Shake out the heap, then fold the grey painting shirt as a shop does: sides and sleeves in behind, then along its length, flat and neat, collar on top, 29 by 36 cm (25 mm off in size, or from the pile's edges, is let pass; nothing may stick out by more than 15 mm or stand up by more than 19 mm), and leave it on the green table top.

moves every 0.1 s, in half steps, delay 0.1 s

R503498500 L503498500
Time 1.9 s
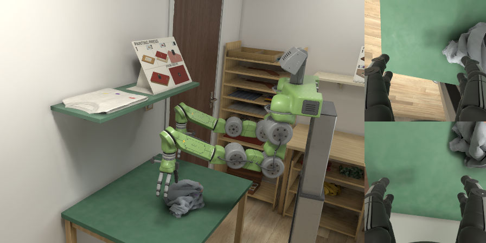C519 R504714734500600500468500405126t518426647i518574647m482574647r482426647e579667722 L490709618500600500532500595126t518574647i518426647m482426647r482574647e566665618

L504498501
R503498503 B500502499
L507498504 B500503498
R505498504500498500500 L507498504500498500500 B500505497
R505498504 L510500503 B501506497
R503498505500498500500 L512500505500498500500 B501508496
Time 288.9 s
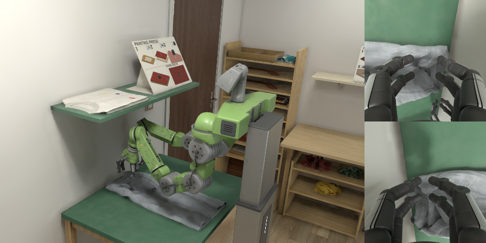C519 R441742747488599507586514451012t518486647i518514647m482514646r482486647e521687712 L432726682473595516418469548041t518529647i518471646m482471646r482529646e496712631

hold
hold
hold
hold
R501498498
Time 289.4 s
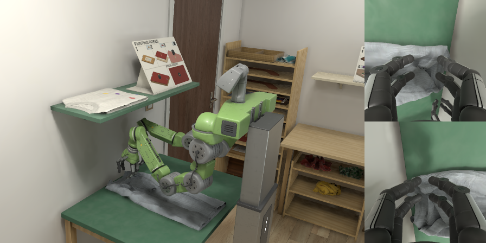C519 R442742747488599507586514451012t518486647i518514647m482514646r482486647e521687712 L432726681473595516418469548041t518529647i518471646m482471646r482529646e496712631

Re496502502 L501496498e495502503
Re496510502 Le493506505
Re495514503 Le492508506
Re495510503 L503498500e493506505
Re495506503 L503500500e495504503
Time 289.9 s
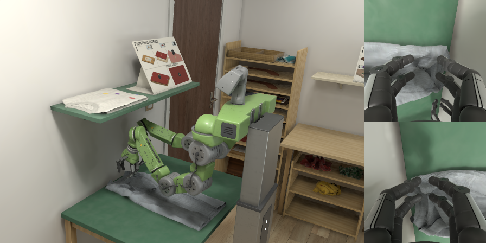C519 R442742747488599507586514451012t518486647i518514647m482514646r482486647e520689712 L432726681473595516418469548041t518529647i518471646m482471646r482529646e495713632

Le495504503
R503500500
hold
hold
hold
R500498497t500495500i500505500m500505500r500495500e494508501 L497502503500498497500t500498500i500501500m500501500r500499500
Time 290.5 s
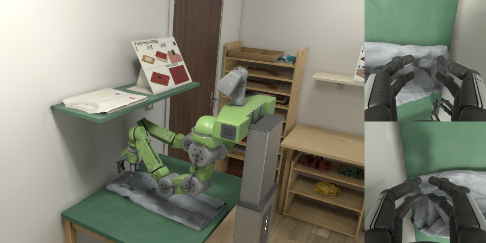C519 R442742747488599507586514451012t518486647i518514647m482514646r482486647e520690712 L432726681473595516418469548041t518529647i518471646m482471646r482529646e495714632

R498500496500502500500t500489500i500511500m500510500r500489500 L491508508497496495500t500494499i500508499m500508499r500493499
R497502495500504500500t500486500i500514500m500514501r500486500 L482516516497496495500t500499499i500501500m500501500r500499500
R494502495498504499500 L475520524498496493500t500501500
R492504494m500506500 L470528527498496493500r500502501
R491504492500502500500 L463532532497496495500
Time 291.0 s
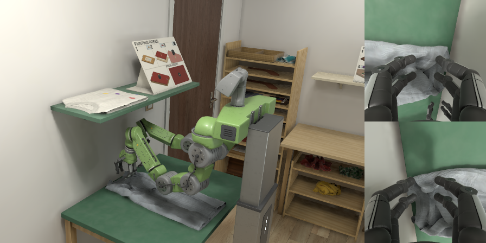C519 R441743746488599507585514449038t518473647i518526647m482526647r482474647e519691712 L428729685478597513415474546036t518526646i518474646m482474646r482526646e491713635

R489504491500504500500 L461534535497496495500
R491504490 L459534536497496495500
R488502490500502500500 L462536536499496494500
R491504490500502500500 L463534535499496494500
R491502492499504502500 L467530530498494496500
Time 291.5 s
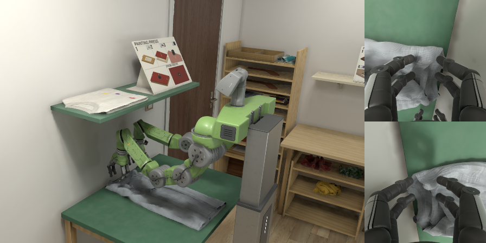C519 R437744744489599507584513447042t518471647i518529647m482529647r482471647e516690712 L417739694484598509412481544038t518527647i518473646m482473646r482527647e482708642

R494504492 L471524525498496496500
R497502495498502499500 L479518519498496496500
R498500496498502499500 L488510511498496496500
R500498497500502500500 L496504505
hold
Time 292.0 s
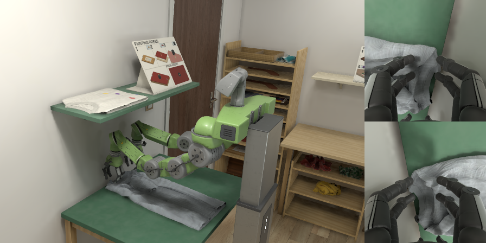C519 R435745743490599506582512445042t518471647i518529647m482529647r482471647e514689712 L410746700489599506409488540038t518527647i518473646m482473646r482527647e475698648

L503498497500500500500
hold
hold
L503498500
hold
R503500500e495506503 L503500500e495506503
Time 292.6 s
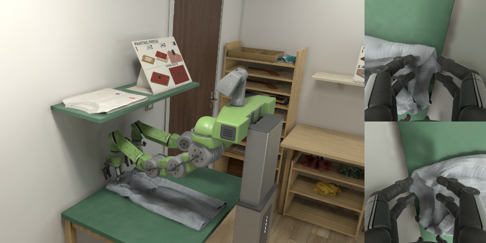C519 R435745743490599506582512445042t518471647i518529647m482529647r482471647e514689712 L410746701490599506409488540038t518527647i518473646m482473646r482527647e475698648

R503506500498500499500 L501506498500500497500
R502512501 L500512500
R497516503498500496500 L499516502498500499500
R499528502 L500526500497500497500
R499528502498500499500 L499530502
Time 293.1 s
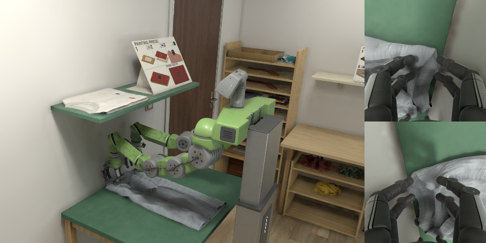C519 R434750743492600505583509444042t518471647i518529647m482529647r482471647e512689713 L410750701492600505409491541038t518527647i518473646m482473646r482527647e474698649

R499528502498500499500 L499528502500500497500
R500524500498500496500 L502524501500500497500
R503520500 L503518500498500499500
R503516500 L501516498
R504514498 L501514498
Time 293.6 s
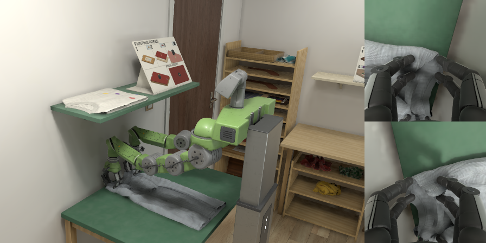C519 R434756744495600503583506444042t518471647i518529647m482529647r482471647e510688714 L409756702494600503409493541038t518527647i518473646m482473646r482527647e473696650

R503512497 L504512498
R504512498 L505510497
R504508498 L504508498
Rm500501500 L503506497
Ri500501500 Li500500501
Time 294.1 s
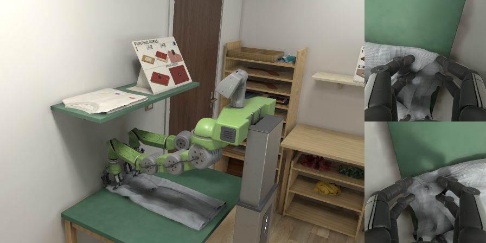C519 R434759744494600504583507444041t518471647i518528647m482528646r482471647e509689714 L409759702494600503409493541038t518527647i518473646m482473646r482527647e473695650

hold
Rm500502501 Lm500500501
hold
Rt500505500i500496501m500496501r500505500 Lt500495500i500504500m500504500r500495500
Ri500496500 Lm500505500
R504504498t500505500i500495500m500495500r500505500 L505504497t500495500i500504500m500505500r500495500
Rt500505500i500495500m500494500r500505500 Lt500495500i500504500m500505500r500495500
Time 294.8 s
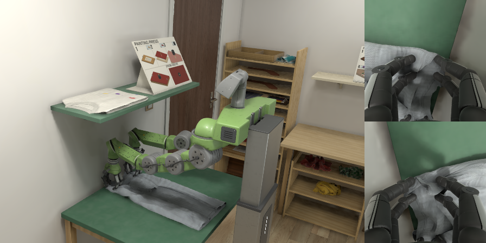C519 R434759744494600503583507444035t518475647i518526647m482526647r482475647e509689714 L409759702494600503409493541032t518523647i518475646m482476646r482523647e473695650

Rt500505500i500495500m500494500r500505500 Lt500495500i500504500m500505500r500495500
Rt500505500i500495500m500494500r500505500 L501504498t500495500i500504500m500505500r500495500
Rt500505500i500495500m500494500r500505500 Lt500495500i500504500m500505500r500495500
Rt500505500i500495500m500494500r500505500 Lt500495500i500504500m500505500r500495500
Rt500506500i500495500m500494500r500505500 Lt500495500i500504501m500505500r500495500
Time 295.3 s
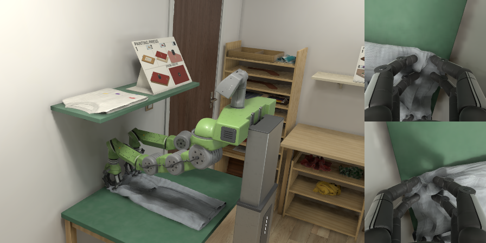C519 R434759744494600503583507444022t518483647i518521647m482518647r482483647e509689714 L409759702494600503409493541021t518516647i518479646m482483647r482516647e473696650

Rt500506500i500495500m500494500r500505500 Lt500494500i500504501m500505500r500495500
Rt500506500i500495500m500494500r500505500 Lt500494500i500505500m500505500r500495500
Rt500506500i500495500m500494500r500506500 Lt500494500i500506500m500505500r500495500
Rt500506500i500494500m500494500r500506500 Lt500494500i500506500m500505500r500494500
Rt500506499m500493499r500506499 Lt500494500i500506500m500505500r500494500
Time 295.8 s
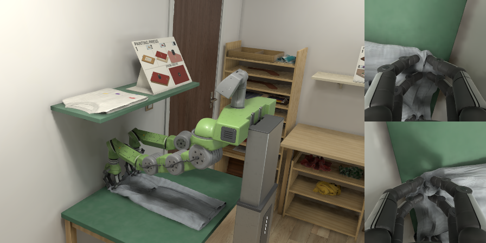C519 R434759743494600503583507444009t518491647i518516647m482511648r482490647e509689714 L409759702494600503409493541009t518507647i518483647m482490647r482508647e473696650

Rt500506499i500493499m500493499r500506499 Lt500493500i500506500m500506500r500494500
Rt500506499i500493499m500493499r500506499 Lt500494499i500506499m500506499r500494499
Rt500506499i500493499m500493499 Li500502499m500507499r500494499
Ri500494499m500497498r500507499 Lm500507499
Rt500503499i500496499m500494498r500504498 Lt500486493i500519492m500519490r500481490
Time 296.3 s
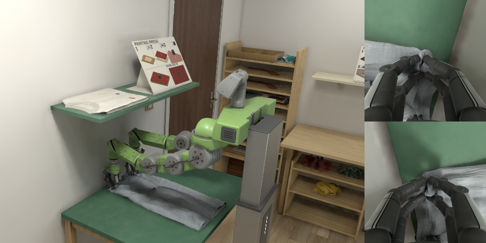C519 R434759744494600504583507444001t518495648i518513648m482509648r482493648e509689714 L409759702494600503409493541003t518502647i518483647m482493648r482505648e473696650

Rt500514492i500479490m500477488r500521489 Lt500476484i500535481m500534477r500466476
Rt500525484i500464478m500462475r500535476 Lt500468477i500545470m500543464r500456463
Rt500532477i500455468m500453464r500544465
Lm500542466
R507504498i500456468m500454464 L505502497r500457465
R509504495 L508502494
R512504495 L508504494
R514504493 L511504493
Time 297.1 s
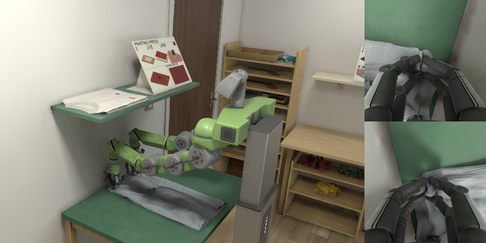C519 R434759743494600504583507444000t518496647i518512647m482508648r482493647e510690714 L410759702493600503409493541000t518500647i518485646m482495647r482504647e473697650

R514504493 L512504492
R514504493 L512504492
R514504493 L512504492
R512504492 L512504492
R511504493 L511504493
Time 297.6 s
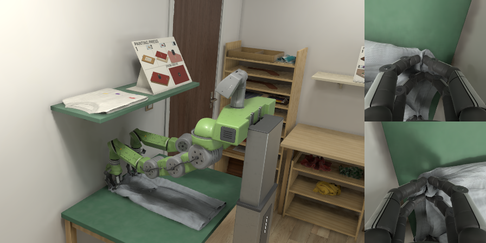C519 R436759742494600504583507444000t518496647i518512647m482508648r482493647e513693712 L411759700493600504409492541000t518500647i518485646m482495647r482504647e475701648

R509504495 L511504493
hold
R508504496 L507504495
hold
hold
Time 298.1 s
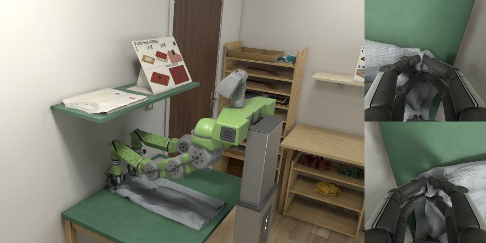C519 R437759742494600504583507444000t518496647i518512647m482508648r482493647e514694712 L412759700493600504409492541000t518500647i518485646m482495647r482504647e476702648

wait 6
R507500498502500501500 L504500495502500501500
R507494498502500504500 L505494494503500503500
R507486498503498505500 L505486494503500505500
R506476499503498505500 L504476495503502505500
R503468503503498505500 L503470497503502505500
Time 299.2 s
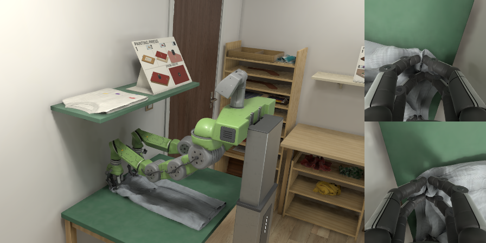C519 R437758742492600505583510445000t518496647i518512647m482508648r482493647e516696711 L412758699491599505409490541000t518500647i518485646m482495647r482504647e477704647

R503466503503498505500 L500466497503502505500
R503466503503498505500 L500464497503502505500
R504466501503500505500 L500464497503502505500
R504468501503500505500 L501468496503500505500
R503472503503498505500 L503472497502500504500
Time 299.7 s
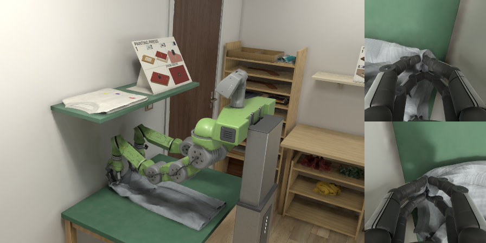C519 R438749743486599508583516446000t518496647i518512647m482508648r482493647e519697710 L412749699486599509411483542000t518500647i518485646m482495647r482504647e479706645

R504480501503498505500 L503478497501502506500
R503484500503498505500 L501486498502502507500
R503492500
hold
L501498498
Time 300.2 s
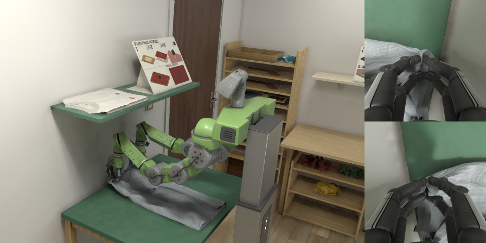C519 R438745743482598510583521448000t518496647i518512647m482508648r482493647e520697710 L412745699482598510412479542000t518500647i518485646m482495647r482504647e480707645

hold
hold
hold
hold
L503498497
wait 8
R501492498505500507500 L504492498503502505500
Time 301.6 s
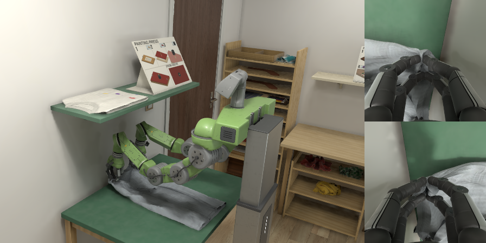C519 R438745743482598510583521448000t518496647i518512647m482508648r482493647e520697710 L412745699482598510412479542000t518500647i518485646m482495647r482504647e480707645

R503484500508500512500 L503484497507502514500
R506474499510498516500 L503472497510502516500
R504462498510498516500 L503460497508502515500
R503456500508500515500 L503454497507502516500
R502452501508500515500 L500452497507502516500
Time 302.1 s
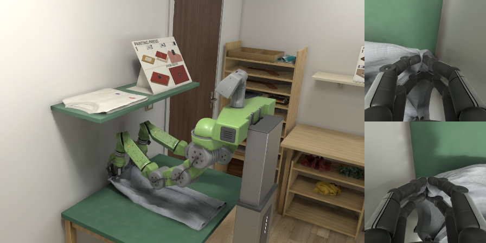C519 R438738743471594517580534451000t518496647i518512647m482508648r482493647e526702707 L412738699471594517416467542000t518500647i518485646m482495647r482504647e484712642

R502452501510498516500 L500452497508502515500
R502452501511498515500 L501452496508502515500
R503454500510500516500 L504456495509502518500
R505456497510500516500 L504456495509502518500
R505458497510500516500 L504458495509502518500
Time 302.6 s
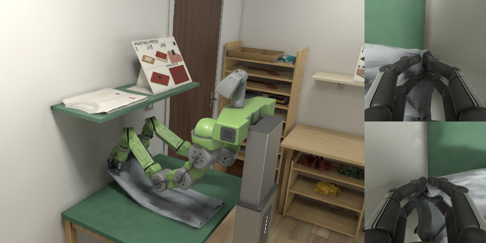C519 R437726744457587524575549455000t518496647i518512647m482508648r482493647e531704705 L411726698457587524423451541000t518501647i518485646m482495647r482504647e487714640

R505456497512498517500 L504456495509502518500
R507456495512498517500 L507456495509502518500
R507456495510500516500 L508456494509502518500
R508456496510500516500 L508456494509502518500
R508458496512500517500 L508456494510500519500
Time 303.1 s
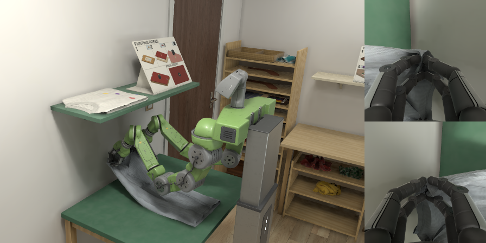C519 R438714743445577532566564461000t518496647i518512646m482508648r482493647e535707702 L412714697445577532433436537000t518501647i518485646m482495647r482504647e490717638

R509460495512500517500 L508460494510500519500
R509460495510500516500 L509462492509502518500
R512460492508498515500 L512460492507502514500
R516460490507500511500 L516460490505500512500
R522462487507500511500 L520460485505500509500
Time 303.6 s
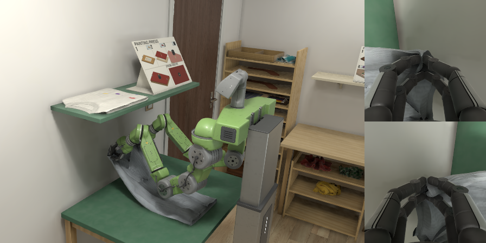C519 R440705742435566537557575467000t518496647i518512646m482508648r482493647e539710700 L414705696435566538443425533000t518501647i518485646m482495647r482504647e493720637

R524462486507500511500 L523464485505500509500
R520472488505500509500 L522470487507500511500
R515478492505500509500 L516480490505500509500
R509490495 L507490495503500505500
L501496498
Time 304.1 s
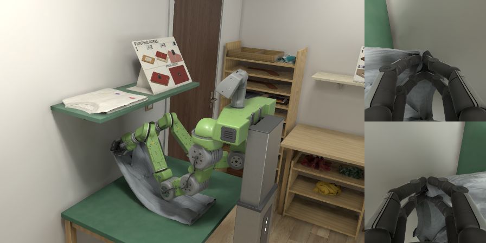C519 R445696740429558541550582471000t518496647i518512646m482508648r482493647e543712698 L418696693430558541450419529000t518501647i518485646m482495647r482504647e496721635

hold
R500498500
hold
hold
hold
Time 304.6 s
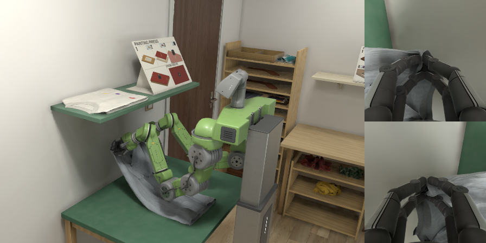C519 R445696740429557541550582471000t518496647i518512646m482508648r482493647e544712698 L418696693429557541450418529000t518501647i518485646m482495647r482504647e496722635

hold
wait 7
R504494498500500503500 L504492498500500503500
R505486497502500504500 L505486497502500504500
R507476495503500505500 L507476495503500505500e495502506
R507470495505500507500e501492498 L508470494503500505500
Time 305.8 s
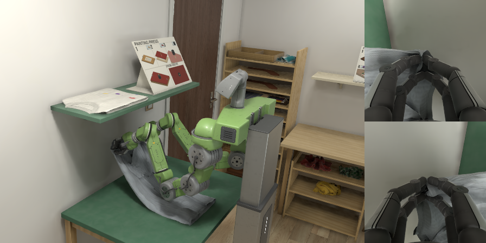C519 R445694739428555541548583472000t518496647i518512646m482508648r482493647e544713698 L419694693428555542452417528000t518501647i518485646m482495647r482504647e496722635

R508466494503500505500e505486497 L509466492503500505500e495494506
R512464492503500505500 L509462492503500505500e495494506
R513470490503500505500 L510470491503500505500e495496506
R513470490503500505500 L512472489503500505500e500496503
R517480488 L517480486e502498501
